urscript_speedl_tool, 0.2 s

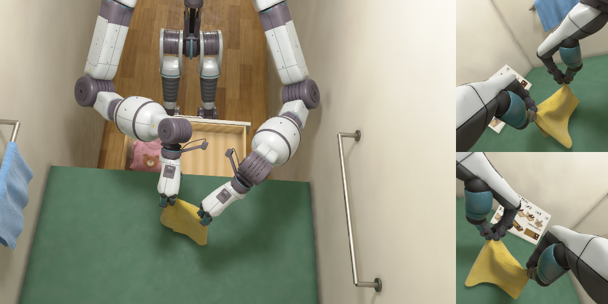R -42 1362 506, -3 98 -21, -18 -22 -96, 0, tips 17 43 152, 27 59 153, 7 58 153. L 84 1361 463, -16 98 -10, 69 18 70, 0, tips 20 -54 151, 29 -69 155, 6 -63 152. Base. Camera 2385, 10 88 46, 99 -11 0

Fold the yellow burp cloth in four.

speedl(in_tool([-0.019, -0.012, -0.007, -0.04, 0.09, -0.44]), a=5) # right
rq_move(255) # right
set_thumb([0.000, 0.000, 0.000]) # right
set_index([0.000, 0.000, 0.000]) # right
set_middle([0.000, 0.000, 0.000]) # right
speedl(in_tool([0.054, 0.050, -0.016, 0.04, -0.05, -0.41]), a=5) # left
rq_move(255) # left
set_thumb([0.000, 0.000, 0.000]) # left
set_index([0.000, 0.000, 0.000]) # left
set_middle([0.000, 0.000, 0.000]) # left
set_base([0.000, 0.000, 0.00])
